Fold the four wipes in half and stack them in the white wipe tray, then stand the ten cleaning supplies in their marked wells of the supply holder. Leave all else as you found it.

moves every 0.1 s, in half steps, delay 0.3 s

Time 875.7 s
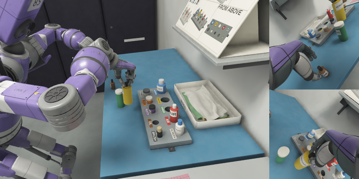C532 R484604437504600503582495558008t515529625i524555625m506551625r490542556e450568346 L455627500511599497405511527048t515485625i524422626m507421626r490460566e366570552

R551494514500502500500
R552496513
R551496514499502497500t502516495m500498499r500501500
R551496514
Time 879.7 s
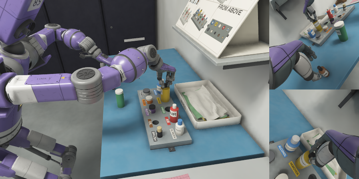C532 R529620452505600500585496552008t515530624i524555626m506552625r490543556e456574382 L455627500511599497405511527048t515485625i524422626m507421626r490460566e366570552

hold
hold
hold
hold
R500500500
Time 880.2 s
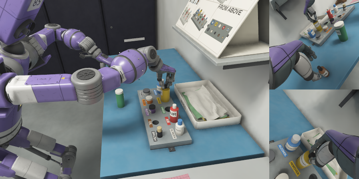C532 R529621452505600500585496552008t514530624i524555626m506551625r490543556e456575382 L455627500511599497405511527048t515485625i524422626m507421626r490460566e366570552

Rt501512497i498489496
Rt500505499i499496499
Rt500499500i500501500m500501500
Rt500499500i499502500
Rt500499500i500502500m500502500
Rt500498500i500502500m500503500
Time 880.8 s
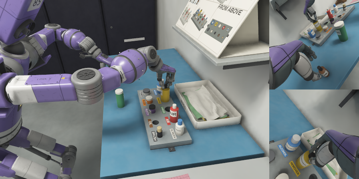C532 R528620452505600500585496552009t514529624i525555626m506552625r490543556e456575382 L455627500511599497405511527048t515485625i524422626m507421626r490460566e366570552

Rt500495499i500506499m500507500r500499501
Rt501491499i500513499m500516500r500498505
Rt501491500i500514500m500517501r500499505
Rt501495500m500513500r500499505
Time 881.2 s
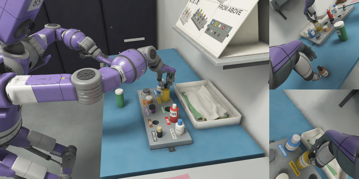C532 R529620452505600500585496552013t514527625i524558626m506554625r490543556e456575382 L455627500511599497405511527048t515485625i524422626m507421626r490460566e366570552

Rt500500501r500499505
Rt500503500r500499505
hold
hold
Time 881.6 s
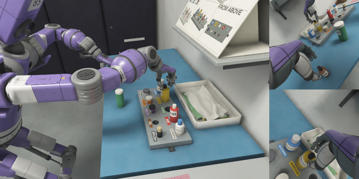C532 R529621452505600500585496552038t515518624i524572626m506571626r490542561e456575382 L455627500511599497405511527048t515485625i524422626m507421626r490460566e366570552

R500496500t500496500i500504500m500505500
R500488500t500490500i500510499m500510500
R500478500t500485500i500515499m500515500
R500470500t500482500i500517500m500517500 L500502500
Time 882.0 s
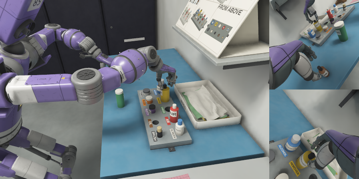C532 R529621452505600500585496552037t515521624i524573626m506573625r490541566e456575382 L455627500511599497405511527048t515485625i524422626m507421626r490460566e366570552

R498468499i500513500 L500504500
R494472494 L500504500
R484478477500502500500 L500506500
R474482456 L501508498
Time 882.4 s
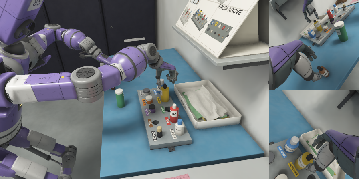C532 R529616452505600500585496552065t515507624i524587625m506587625r490541566e456573382 L455627500511599497405511527048t515485625i524422626m507421626r490460566e366570552

R459484435499502502500 L501510498
R449488421 L503512499502498501500
R446490419501502503500 L503512499
R447494424 L501512498
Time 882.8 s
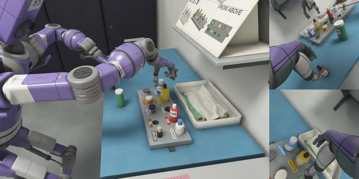C532 R526612449505600500586495551080t515499624i524594625m506594625r490541566e457570375 L455628500511599497405511527048t515485625i524422626m507421626r490460566e367570552

R449496428501502503500 L500512500
R453496430499502504500 L500512500
R456496432499502504500 L500510500
R456498432 L500510500
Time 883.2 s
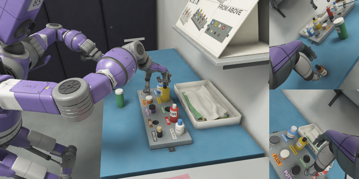C532 R516609433505600500587496550080t515499624i524594625m506594625r490541566e453570354 L456630500510599498404511527048t515485625i524422626m507421626r490460566e368570552

R456498432499502502500 L500512500
R454498431499502502500 L500512500
R453498433501502503500 L500510500
R455498434501502503500 L500510500
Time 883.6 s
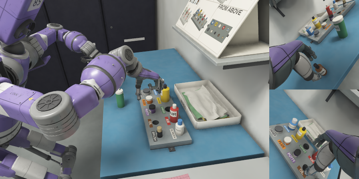C532 R505608416504600500587497549080t515499624i524594625m506594625r490541566e446570338 L456633500510599497404511527048t515485625i524422626m507421626r490460566e369570552

R456500432 L500510500
R455500430498502503500 L499510502
R454500431 L500508500
R455500434501502503500 L500508500
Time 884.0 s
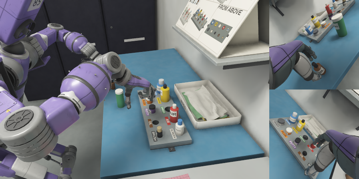C532 R496608404503600500588497547080t515499624i524594625m506594625r490541566e436570325 L456635500510599497404511527048t515485625i524422626m507421626r490460566e370570552

R457500435501502503500 L500508500
R460500440501502503500 L500508500
R467502449499502502500 L500506500
R471502457499502502500 L500506500
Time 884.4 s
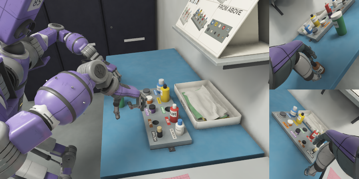C532 R487608389502600499589499546080t515499624i524594625m506594625r490541566e422570313 L456637500510599497404511527048t515485625i524422626m507421626r490460566e370570552

R477500466 L500504500
R483500472 L500504500
R489502481
R493502488
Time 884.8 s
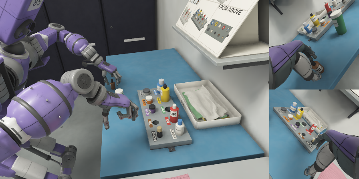C532 R478608376501600499589500545080t515499624i524594625m506594625r490541566e409569306 L456639500510599497404511527048t515485625i524422626m507421626r490460566e371571552

R496500495
hold
hold
hold
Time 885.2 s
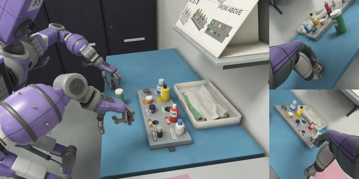C532 R475608371500600499590500545080t515499624i524594625m506594625r490541566e404569304 L455639500510599497404511527048t515485625i524422626m507421626r490460566e371571552

Lt500494500i500505500m500506500
L502500501499500502500
Lt500494500i500505500m500506500
Lt500495500i500506500m500506500
Lt500495500i500506500m500506500
